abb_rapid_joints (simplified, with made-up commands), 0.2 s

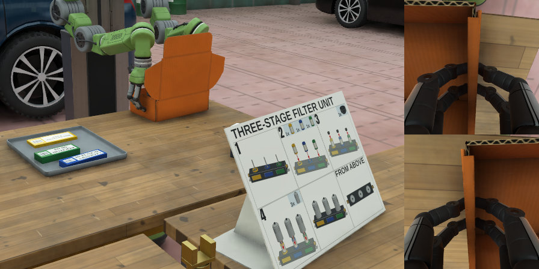R joints -10 -5 54 58 50 -134 -34, 513 -117 38, 0 1 -100, -8 100 1, 3, tips 18 -10 143, 18 9 144, -18 9 144, -18 -10 143. L joints -11 -10 58 59 50 -135 -24, 494 116 39, 0 0 -100, -8 100 0, 3, tips 19 10 144, 18 -9 143, -18 -9 143, -18 11 144. Torso joints 696. Base. Camera 2145 -1054 602, -76 56 -33, 58 81 3
T_ROB_R: MoveAbsJ [-10.4,-5.2,53.6,57.8,50.1,-134.1,-34.5], v10, fine, tool0;
T_ROB_R: g_MoveTo 3.2;
T_ROB_R: Set_thumb [18.2,-10.2,142.8];
T_ROB_R: Set_index [18.4,9.0,143.9];
T_ROB_R: Set_middle [-18.4,9.2,144.4];
T_ROB_R: Set_ring [-18.4,-9.9,142.9];
T_ROB_L: MoveAbsJ [-11.2,-10.2,57.6,59.0,50.4,-135.2,-23.8], v10, fine, tool0;
T_ROB_L: g_MoveTo 3.3;
T_ROB_L: Set_thumb [18.6,10.5,143.7];
T_ROB_L: Set_index [18.4,-8.9,143.0];
T_ROB_L: Set_middle [-18.4,-8.6,143.4];
T_ROB_L: Set_ring [-18.4,10.7,143.6];
Set_torso [695.9];
Set_base [0.0,0.0,0.0];

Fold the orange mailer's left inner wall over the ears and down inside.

T_ROB_R: MoveAbsJ [-9.4,-2.2,52.8,55.5,50.1,-134.1,-34.4], v80, fine, tool0;
T_ROB_R: g_MoveTo 0.0;
T_ROB_R: Set_thumb [18.2,7.8,131.9];
T_ROB_R: Set_index [18.4,-12.0,133.9];
T_ROB_R: Set_middle [-18.4,-12.0,134.2];
T_ROB_R: Set_ring [-18.4,18.3,124.8];
T_ROB_L: MoveAbsJ [-11.6,-5.7,56.2,55.7,50.4,-135.1,-24.5], v100, fine, tool0;
T_ROB_L: g_MoveTo 0.0;
T_ROB_L: Set_thumb [18.6,-5.2,135.6];
T_ROB_L: Set_index [18.4,14.1,130.3];
T_ROB_L: Set_middle [-18.4,14.4,130.5];
T_ROB_L: Set_ring [-18.4,-13.7,130.4];
Set_base [-0.2,0.0,0.0];
